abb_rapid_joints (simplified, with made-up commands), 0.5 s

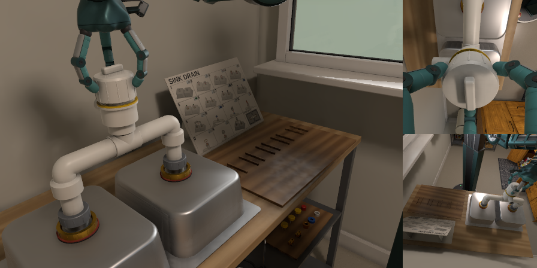R joints -90 69 42 -40 -99 -113, 153 602 396, 1 0 -100, -98 -21 -1, 71, tips 0 -43 152, 38 22 152, -38 22 152. Torso joints 761. Base. Camera -461 506 553, 90 -10 -43, -13 -99 -4
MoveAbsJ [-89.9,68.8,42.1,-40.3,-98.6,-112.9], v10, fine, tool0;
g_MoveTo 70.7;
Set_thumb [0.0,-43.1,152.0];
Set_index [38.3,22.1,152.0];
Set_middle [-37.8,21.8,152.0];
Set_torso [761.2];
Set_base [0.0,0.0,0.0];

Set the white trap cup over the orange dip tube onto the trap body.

MoveAbsJ [-90.1,75.8,26.3,-41.6,-99.0,-99.3], v150, fine, tool0;
g_MoveTo 74.8;
Set_thumb [0.0,-45.5,152.2];
Set_index [40.1,23.6,152.2];
Set_middle [-39.9,23.5,152.1];
